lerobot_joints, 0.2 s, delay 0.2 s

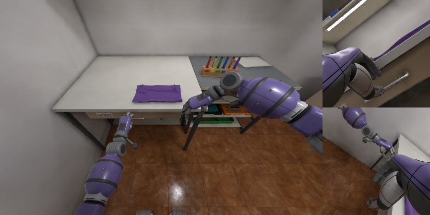R joints 81 50 -64 91 101 -68 -60, 484 -161 893, 0 0 -100, 0 100 0, 40, tips 15 19 124, 21 75 125, 4 74 125, -12 75 122. L joints 20 6 -3 84 18 4 -12, 556 190 758, 72 -2 -69, -69 2 -72, 23, tips 14 -28 124, 24 -66 125, 6 -66 125, -10 -40 66. Torso joints 447. Base. Head 0 49. Camera 158 0 1329, 66 0 -75, 0 -100 0
{"right_j1.pos": 81.0, "right_j2.pos": 50.0, "right_j3.pos": -64.5, "right_j4.pos": 91.2, "right_j5.pos": 100.6, "right_j6.pos": -68.4, "right_j7.pos": -59.5, "right_grip.pos": 42, "right_thumb_x.pos": 14.8, "right_thumb_y.pos": 19.3, "right_thumb_z.pos": 124.2, "right_index_x.pos": 21.1, "right_index_y.pos": 74.8, "right_index_z.pos": 125.0, "right_middle_x.pos": 4.4, "right_middle_y.pos": 74.1, "right_middle_z.pos": 125.3, "right_ring_x.pos": -12.1, "right_ring_y.pos": 74.7, "right_ring_z.pos": 121.9, "left_j1.pos": 20.0, "left_j2.pos": 5.6, "left_j3.pos": -3.2, "left_j4.pos": 83.7, "left_j5.pos": 17.5, "left_j6.pos": 4.1, "left_j7.pos": -12.0, "left_grip.pos": 24, "left_thumb_x.pos": 14.5, "left_thumb_y.pos": -27.6, "left_thumb_z.pos": 124.4, "left_index_x.pos": 24.0, "left_index_y.pos": -65.6, "left_index_z.pos": 125.2, "left_middle_x.pos": 6.3, "left_middle_y.pos": -66.1, "left_middle_z.pos": 124.8, "left_ring_x.pos": -10.1, "left_ring_y.pos": -40.3, "left_ring_z.pos": 65.8, "t1.pos": 447.0, "forward.pos": 0.0, "left.pos": 0.0, "turn_left.pos": 0.0, "pan.pos": 0.1, "tilt.pos": 48.7}

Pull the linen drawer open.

{"right_j1.pos": 81.0, "right_j2.pos": 50.0, "right_j3.pos": -64.5, "right_j4.pos": 91.2, "right_j5.pos": 100.7, "right_j6.pos": -68.4, "right_j7.pos": -59.6, "right_grip.pos": 42, "right_thumb_x.pos": 14.7, "right_thumb_y.pos": 19.4, "right_thumb_z.pos": 124.2, "right_index_x.pos": 21.1, "right_index_y.pos": 74.9, "right_index_z.pos": 125.0, "right_middle_x.pos": 4.1, "right_middle_y.pos": 74.9, "right_middle_z.pos": 124.8, "right_ring_x.pos": -12.8, "right_ring_y.pos": 74.4, "right_ring_z.pos": 121.8, "left_j1.pos": 22.1, "left_j2.pos": 3.7, "left_j3.pos": -2.2, "left_j4.pos": 79.1, "left_j5.pos": 16.8, "left_j6.pos": 6.2, "left_j7.pos": -12.8, "left_grip.pos": 24, "left_thumb_x.pos": 14.5, "left_thumb_y.pos": -27.4, "left_thumb_z.pos": 124.4, "left_index_x.pos": 23.7, "left_index_y.pos": -66.2, "left_index_z.pos": 125.0, "left_middle_x.pos": 6.3, "left_middle_y.pos": -65.4, "left_middle_z.pos": 125.2, "left_ring_x.pos": -10.1, "left_ring_y.pos": -40.0, "left_ring_z.pos": 65.8, "t1.pos": 447.0, "forward.pos": 0.1, "left.pos": 0.0, "turn_left.pos": 0.0, "pan.pos": 0.1, "tilt.pos": 48.7}
